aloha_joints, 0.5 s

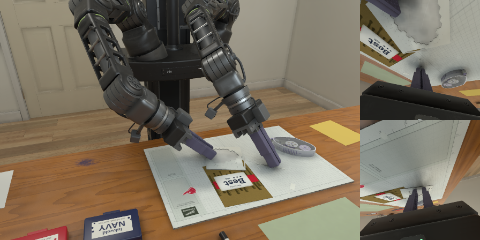R joints 26 65 24 62 8 58 -105, 649 -113 23, 7 75 -66, -100 9 0, 16. L joints -47 94 -64 49 17 46 65, 737 18 23, 49 37 -79, -60 80 0, 2. Torso joints 499. Camera 1189 -362 412, -85 27 -45, 31 95 -1
[-0.822, 1.644, -1.118, 0.859, 0.303, 0.805, 1.140, 0.02, 0.456, 1.140, 0.422, 1.089, 0.134, 1.012, -1.824, 0.14, 0.499]

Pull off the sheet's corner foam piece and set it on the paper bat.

[-0.821, 1.645, -1.118, 0.858, 0.303, 0.805, 1.140, 0.11, 0.456, 1.140, 0.422, 1.091, 0.134, 1.011, -1.824, 0.14, 0.499]
